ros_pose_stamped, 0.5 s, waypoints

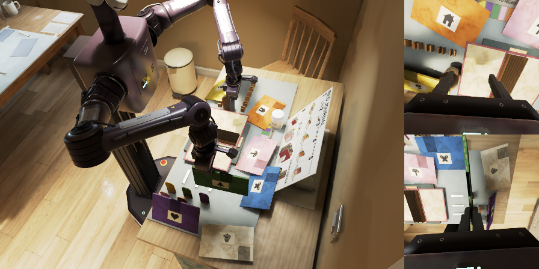R 452 -298 286, 0 1 -100, -2 -100 -1, 5. L 438 159 136, -1 -1 -100, 2 -100 1, 75. Base. Camera 665 -803 1185, -24 57 -79, 96 27 -10
right_pose: {position: {x: 0.4524, y: -0.2984, z: 0.2865}, orientation: {x: -1.000, y: 0.009, z: 0.002, w: 0.003}}
right_gripper: {position: 0.0048}
left_pose: {position: {x: 0.4377, y: 0.1595, z: 0.1364}, orientation: {x: 1.000, y: 0.008, z: -0.003, w: 0.003}}
left_gripper: {position: 0.0751}
base: {forward: 0.0000, left: 0.0000, turn_left: 0.000}

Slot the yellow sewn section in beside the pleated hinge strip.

right_pose: {position: {x: 0.4501, y: -0.2982, z: 0.2877}, orientation: {x: -1.000, y: 0.009, z: 0.001, w: 0.004}}
right_gripper: {position: 0.0004}
left_pose: {position: {x: 0.4357, y: 0.1594, z: 0.1375}, orientation: {x: 1.000, y: 0.008, z: 0.003, w: 0.001}}
base: {forward: 0.0680, left: 0.0993, turn_left: 0.138}
